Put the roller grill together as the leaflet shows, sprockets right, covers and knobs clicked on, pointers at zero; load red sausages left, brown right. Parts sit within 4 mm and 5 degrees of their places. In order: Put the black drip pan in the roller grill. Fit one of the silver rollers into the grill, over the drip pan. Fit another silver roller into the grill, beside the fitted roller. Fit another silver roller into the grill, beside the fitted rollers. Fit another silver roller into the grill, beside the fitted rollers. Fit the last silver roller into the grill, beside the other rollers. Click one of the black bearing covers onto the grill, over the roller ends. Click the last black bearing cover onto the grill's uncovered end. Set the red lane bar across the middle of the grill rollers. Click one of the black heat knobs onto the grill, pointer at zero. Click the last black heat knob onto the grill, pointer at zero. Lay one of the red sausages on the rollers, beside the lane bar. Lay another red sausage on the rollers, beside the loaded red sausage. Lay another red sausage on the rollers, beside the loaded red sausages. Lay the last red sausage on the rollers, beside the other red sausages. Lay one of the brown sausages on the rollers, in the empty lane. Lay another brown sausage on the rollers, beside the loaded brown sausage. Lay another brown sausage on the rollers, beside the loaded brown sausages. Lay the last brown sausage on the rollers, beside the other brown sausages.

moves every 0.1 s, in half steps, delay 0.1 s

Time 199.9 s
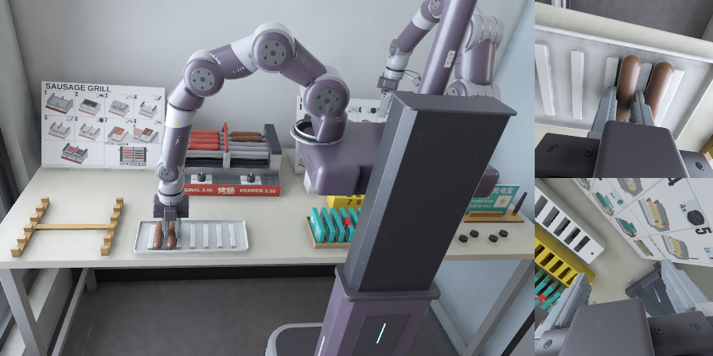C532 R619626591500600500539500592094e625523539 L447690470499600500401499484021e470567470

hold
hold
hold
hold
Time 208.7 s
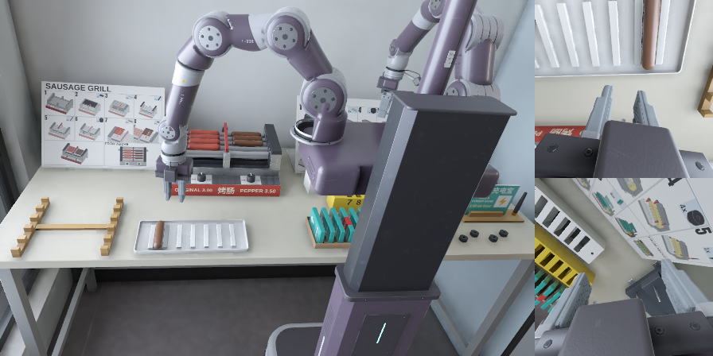C532 R619626591500600500539500592094e625523539 L444670482500600501400500499030e473550478

L469522434499472503500
L479516454499480503500
L488506476
hold
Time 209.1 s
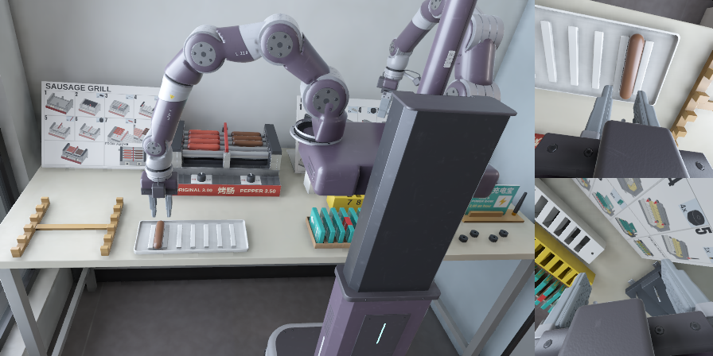C532 R619626591500600500539500592094e625523540 L439674472499600500401499484030e470555472

hold
hold
hold
hold
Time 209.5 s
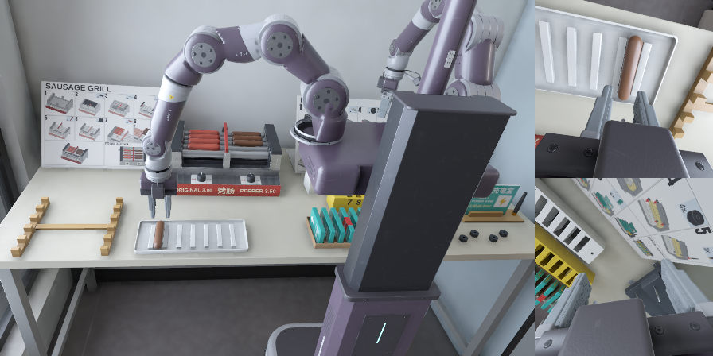C532 R619626591500600500539500592094e625523540 L439674472499600500401499484030e471555472

hold
hold
hold
hold
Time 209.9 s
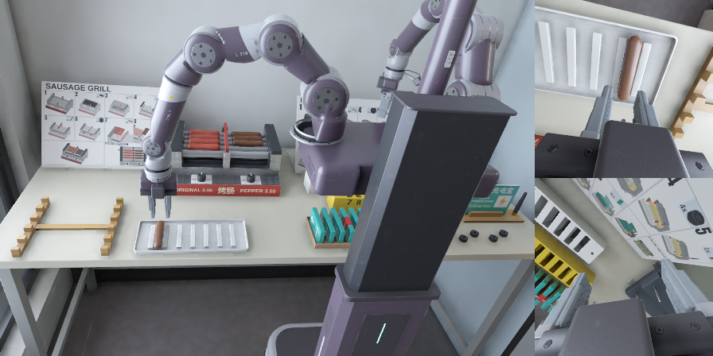C532 R619626591500600500539500592094e625523539 L439674472499600500401499484030e471555472

hold
hold
hold
hold
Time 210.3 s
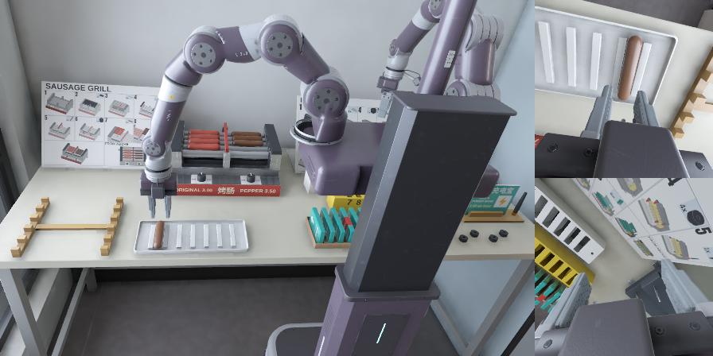C532 R619626591500600500539500592094e625523539 L439674472499600500401499484030e471555472

hold
L500524487
L499550475
L500562479
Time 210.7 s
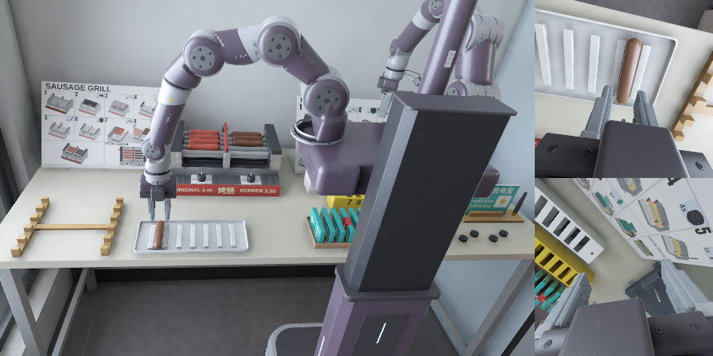C532 R619626591500600500539500592094e625523539 L439679470499600500401499484030e469560470

L499556490
L501544496
L503534497
L504518499
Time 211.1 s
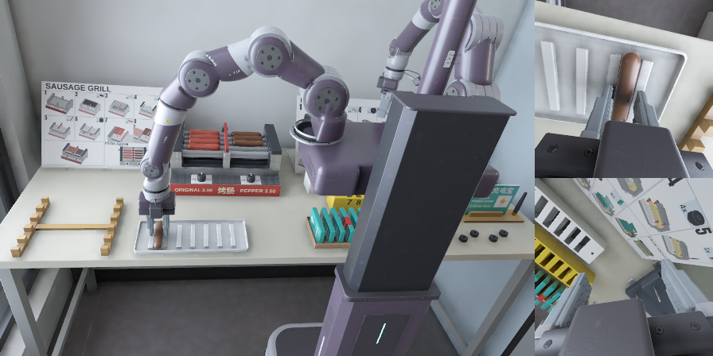C532 R619626591500600500539500592094e625523539 L438690469499600500401499484030e468569469

hold
hold
L502500499500500500488
hold
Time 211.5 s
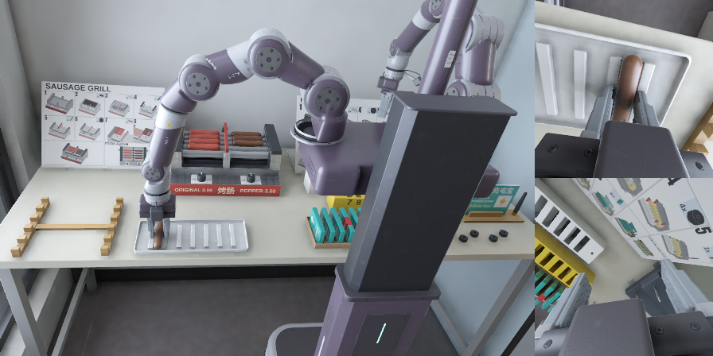C532 R619626591500600500539500592094e625523540 L438690469499600500401499484022e468570469

hold
hold
hold
hold
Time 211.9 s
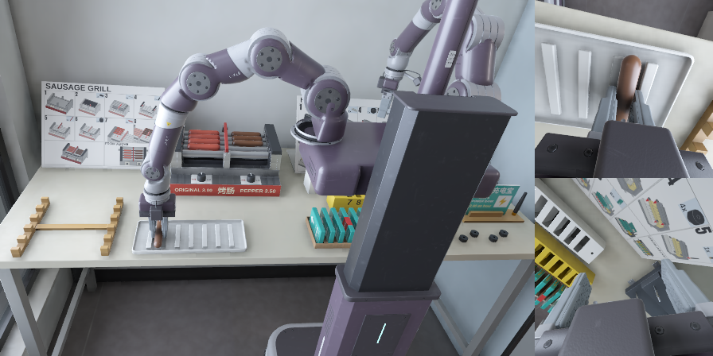C532 R619626591500600500539500592094e625523539 L438690469499600500401499484021e468570469

hold
hold
hold
L503478497
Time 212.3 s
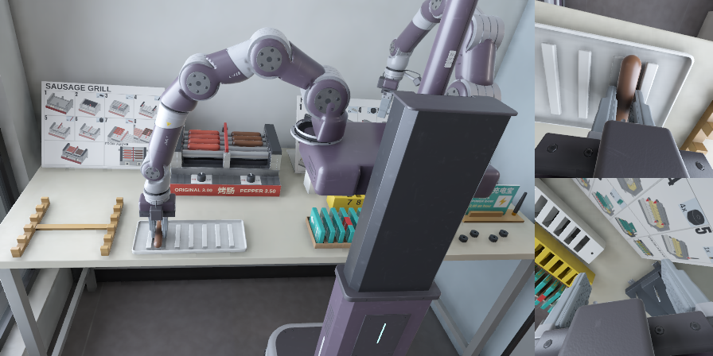C532 R619626591500600500539500592094e625523539 L438690469499600500401499484021e468570469

L505452503500502500500
L516440524500512500500
L534444548500524500500
L544448568499534498500
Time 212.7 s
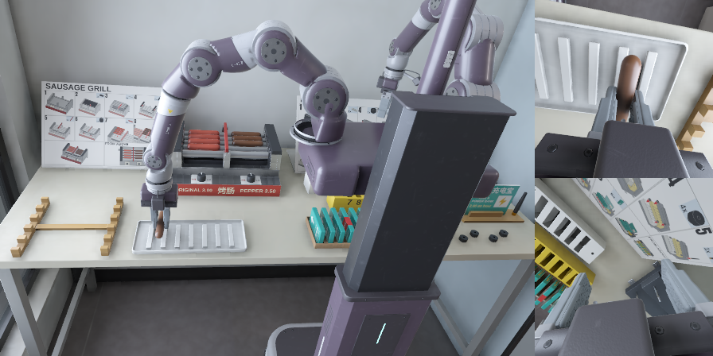C532 R619626591500600500539500592094e625523539 L441680474498600500400498492021e470559473

L549450577499538498500
L551454581501540497500
L550454579502540499500
L550452579501540497500
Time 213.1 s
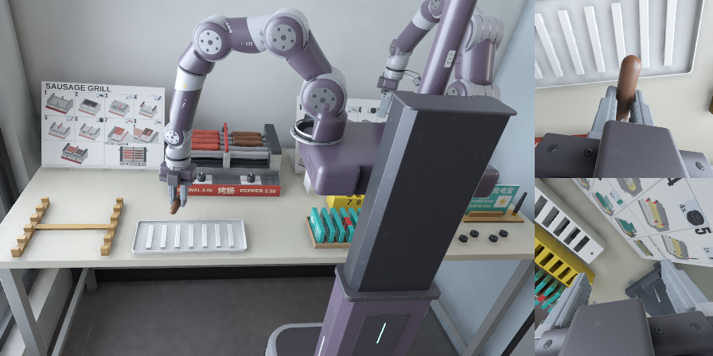C532 R619626591500600500539500592094e625523539 L451670490498600499402498520021e476548485

L552452578501538497500
L552452578501538497500
L552452580502540499500
L551452581502540499500
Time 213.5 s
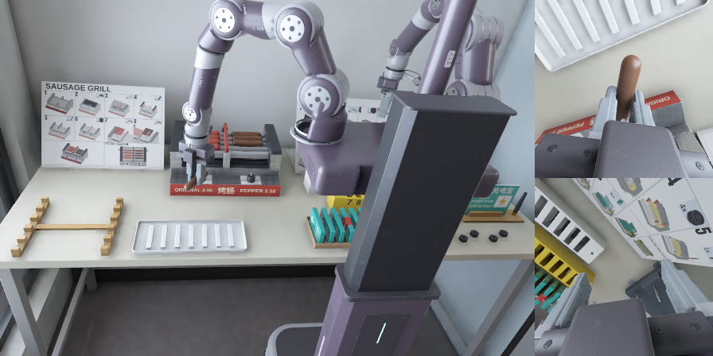C532 R619626591500600500539500592094e625523539 L462660507498600500412499547021e485538496

L552452578501540497500
L552452578499540498500e557466541
L552454578501540497500
L552462580501540497500
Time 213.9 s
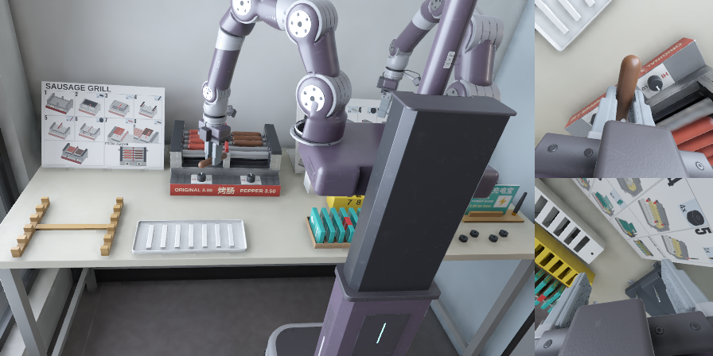C532 R619626591500600500539500592094e625523539 L473651523498600500429499570021e496531505

L550472579501538497500
L550484579502538499500
Re499494509 L551492581502538499500e524500524
L552498580502540499500
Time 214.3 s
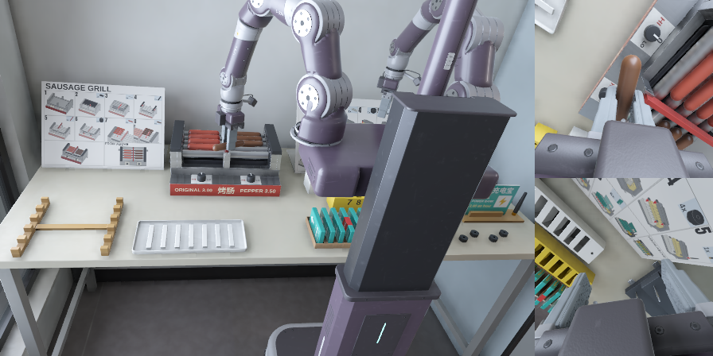C532 R619626591500600500539500592094e625523539 L483647540499600500450499587021e505529513

L552498580502540499500
L549498577501538497500
L548498573501538497500
L540502559502530499500
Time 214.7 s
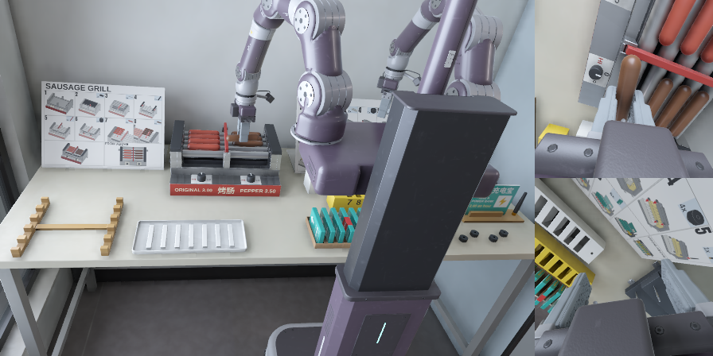C532 R619626591500600500539500592094e625522540 L494647556500600500476500597021e512532522

L528506542502520499500
L513504521502510499500
L506502506
hold
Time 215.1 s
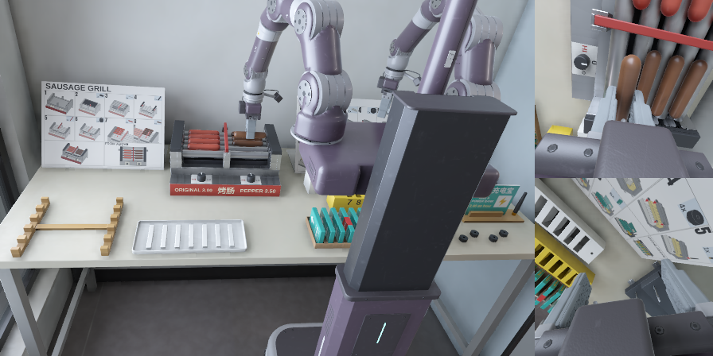C532 R619626591500600500539500592094e625522540 L497649561500600501485499599021e514534525

L501498497
hold
hold
hold
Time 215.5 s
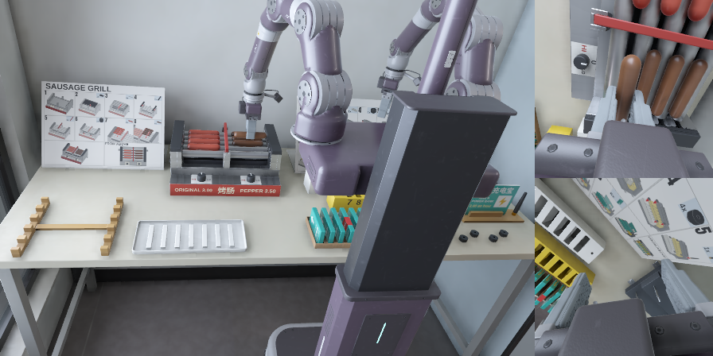C532 R619626591500600500539500592094e625522540 L497649561500600501485499599021e514534525

hold
L501518497500502500500
L501538497
L499542498500502500500
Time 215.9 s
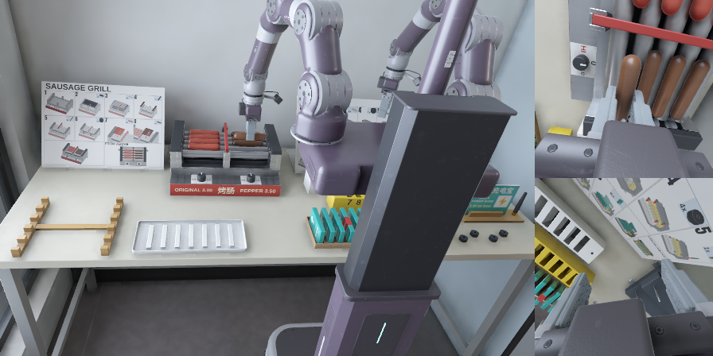C532 R619626591500600500539500592094e625522540 L497653561500600501486499599021e513537526

L499536498
L501530497
L501526497
L502514499
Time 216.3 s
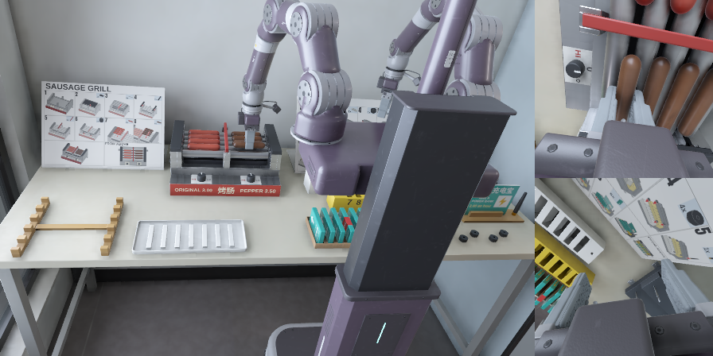C532 R619626591500600500539500592094e625522540 L497660561500600501486499599021e512543529

L501504497
hold
hold
hold
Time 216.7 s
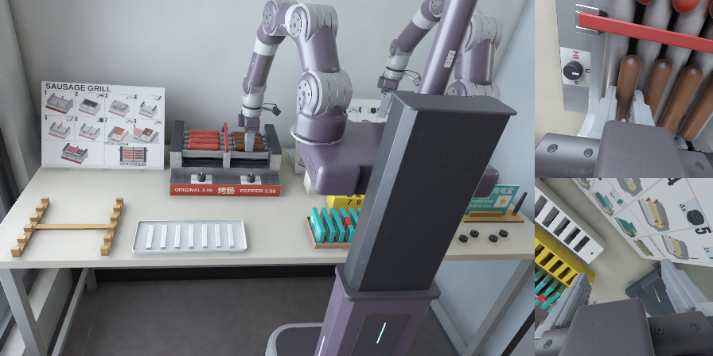C532 R619626591500600500539500592094e625522540 L497661561500600501486499599021e512543529

hold
L502498499500500500510
L501498497500500500506
L501498497
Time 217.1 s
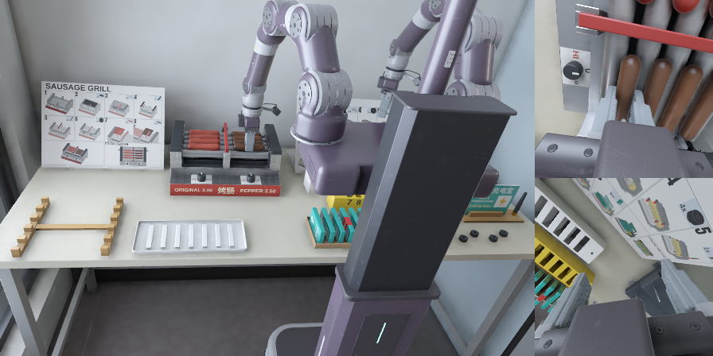C532 R619626591500600500539500592094e625522540 L497661561500600501486499599027e512543529

hold
L502494499
L502474499
L503450495500500500540
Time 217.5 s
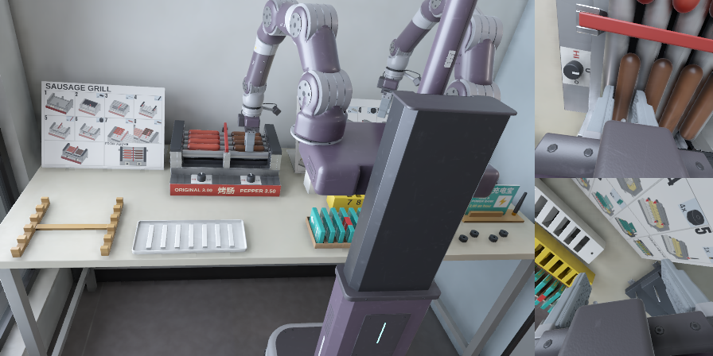C532 R619626591500600500539500592094e625522540 L497659561500600501486499599027e512542528

L510434480500500500540
L520430462500500500540
L530434442500500500520
L537442425
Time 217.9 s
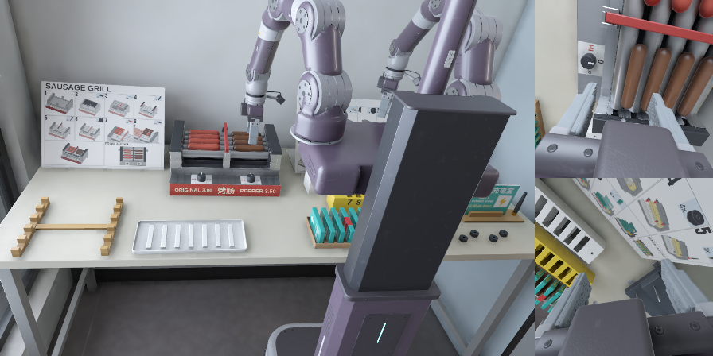C532 R619626591500600500539500592094e625522540 L501645554499600502486498599080e516529520

L538446421
L537450423
L530460436
L523472453
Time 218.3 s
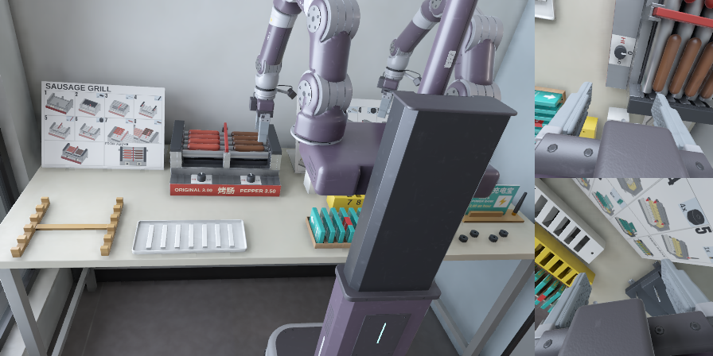C532 R619626591500600500539500592094e625522540 L508635539499600502486498599080e522517508

L513484475
L505494490
hold
hold
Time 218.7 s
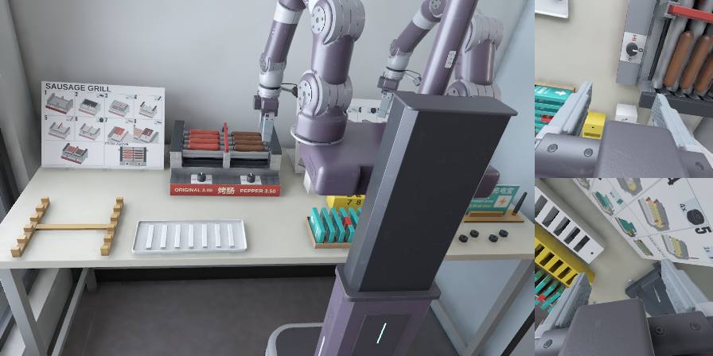C532 R619626591500600500539500592094e625522540 L509634536500600501486499599080e523515506

hold
hold
hold
L501498497
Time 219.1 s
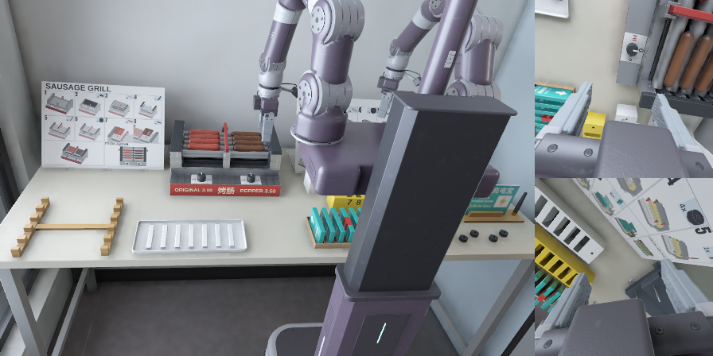C532 R619626591500600500539500592094e625522540 L509634536500600501486499599080e523515506

hold
hold
hold
hold
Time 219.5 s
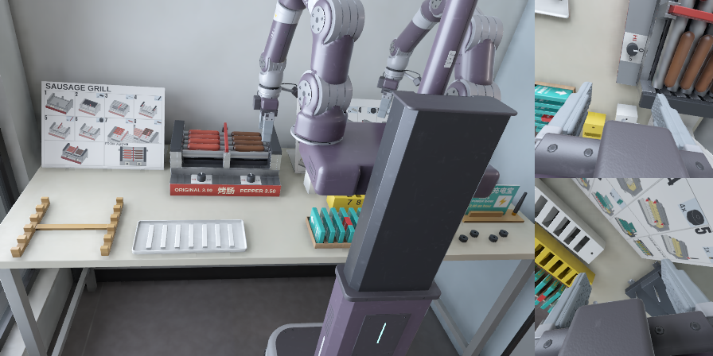C532 R619626591500600500539500592094e625522540 L509634536500600501486499599080e523515506

hold
hold
hold
hold
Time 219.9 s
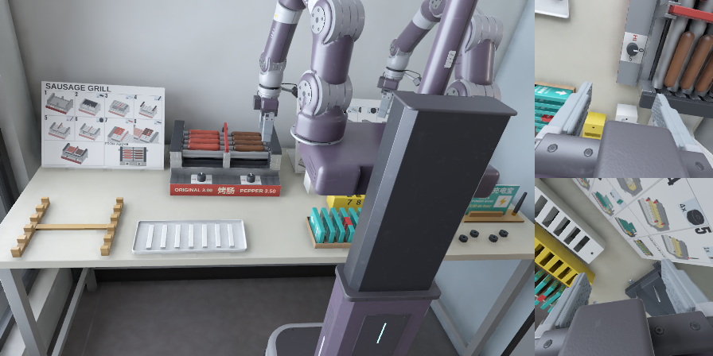C532 R619626591500600500539500592094e625522540 L509634536500600501486499599080e523515506

hold
hold
hold
hold
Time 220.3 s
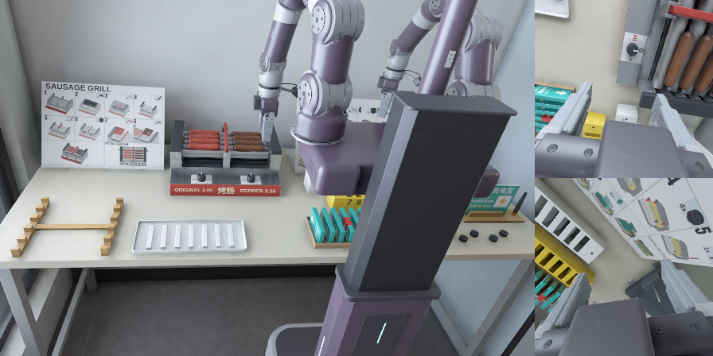C532 R619626591500600500539500592094e625522540 L509634536500600501486499599080e523515506

hold
hold
hold
hold
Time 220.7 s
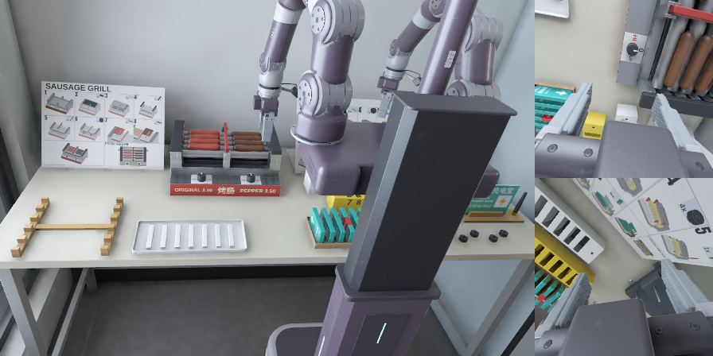C532 R619626591500600500539500592094e625522540 L509634536500600501486499599080e523515506

hold
hold
hold
hold
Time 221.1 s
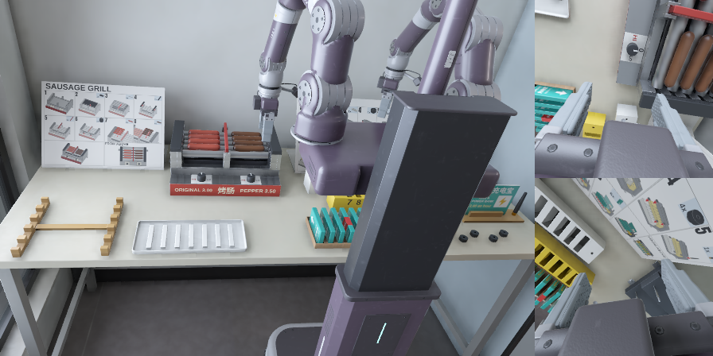C532 R619626591500600500539500592094e625522540 L509634536500600501486499599080e523515506

hold
hold
hold
hold
